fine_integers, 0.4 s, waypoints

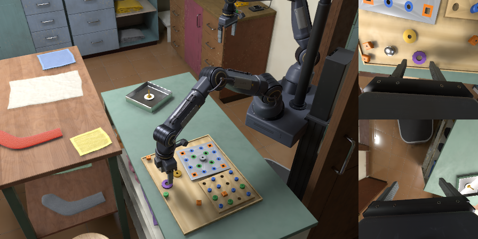R 445 -1 309, 0 0 -100, 0 100 0, 110. L 154 781 66, 0 -1 -100, -93 36 -1, 60. Base. Camera -536 1451 1157, 52 -57 -64, -74 -67 -1
44543,-63,30897,3,-31396,21,11000,15388,78130,6644,17753,-25907,137,6035,0,0,0

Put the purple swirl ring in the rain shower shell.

44559,-95,30894,1,-31405,10,11000,15001,78287,2181,17759,-25928,76,6035,0,-1,-3
